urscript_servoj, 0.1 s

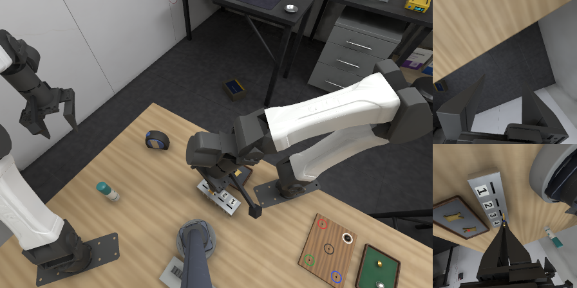R joints 77 -26 139 44 98 44, 105 -81 65, 23 36 -90, -54 82 19, 2. L joints 1 27 75 81 90 -1, 397 295 108, -4 -1 -100, 3 100 -1, 75. Camera -95 -22 631, 50 -17 -85, -32 -95 0
servoj([1.3473, -0.4618, 2.4234, 0.7601, 1.7188, 0.7675]) # right
rq_move(247) # right
servoj([0.0135, 0.4673, 1.3057, 1.4100, 1.5648, -0.0125]) # left
rq_move(0) # left

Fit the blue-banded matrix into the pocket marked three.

servoj([1.3469, -0.4609, 2.4466, 0.7350, 1.7217, 0.7703]) # right
rq_move(255) # right
